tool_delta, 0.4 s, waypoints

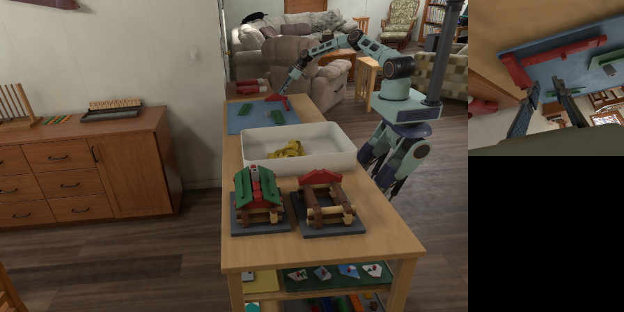R 276 670 2072, -60 80 -2, 2 -1 -100, 32. Base. Camera 764, -4 49 87, 100 9 0

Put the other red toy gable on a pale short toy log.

R500501499500501500500 B500445500
